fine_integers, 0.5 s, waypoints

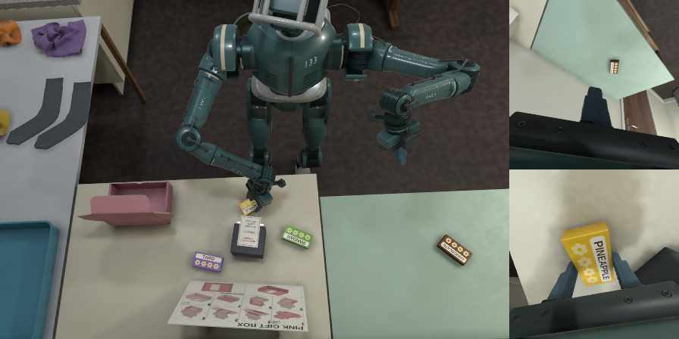R 447 -132 23, 19 -27 -94, 83 55 1, 55. L 431 322 439, 42 28 -87, -55 83 0, 0. Base. Camera 888 -28 1512, -36 -7 -93, -4 100 -5
44710,-13237,2343,13430,24947,-2185,5477,43095,32169,43937,-7556,25205,2065,0,0,0,0

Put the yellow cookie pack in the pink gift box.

43571,-14218,7656,12641,25312,-2022,5284,43120,32166,43906,-7556,25208,2067,18,-1,13,0
